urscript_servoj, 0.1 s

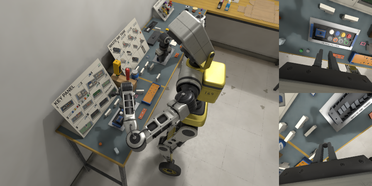R joints 95 92 -110 139 -101 81 -93, 263 -326 950, 0 -1 -100, -63 -78 0, 15. L joints 66 54 -70 124 79 -98 57, 359 200 972, 0 0 -100, -16 -99 0, 18. Torso joints 461. Base. Camera 121 806 1960, 17 -60 -78, -96 -29 2
servoj([1.6665, 1.6141, -1.9180, 2.4264, -1.7702, 1.4144, -1.6303]) # right
rq_move(219) # right
servoj([1.1597, 0.9504, -1.2233, 2.1593, 1.3758, -1.7056, 0.9890]) # left
rq_move(212) # left
set_torso([0.461])
set_base([0.000, 0.000, 0.0000])

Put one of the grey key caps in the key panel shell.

servoj([1.6944, 1.4738, -1.8664, 2.3689, -1.6906, 1.4455, -1.5577]) # right
rq_move(233) # right
servoj([1.1597, 0.9508, -1.2233, 2.1601, 1.3761, -1.7056, 0.9896]) # left
set_base([0.000, 0.000, -0.0003])
